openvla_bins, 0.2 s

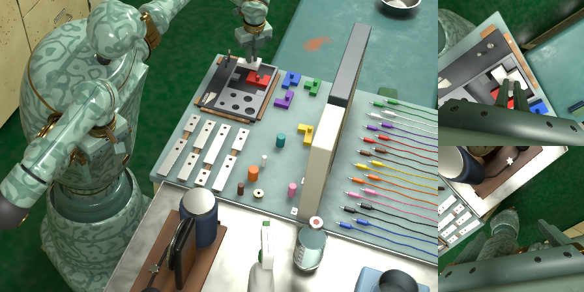R -258 40 1405, -3 65 76, -68 54 -49, 110. L 105 -284 1969, -2 66 75, 91 -30 29, 11. Base. Camera 1359, 2 -66 -75

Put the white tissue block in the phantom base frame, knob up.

128 128 128 128 128 128 255 128 131 132 128 128 128 0 128 128 128
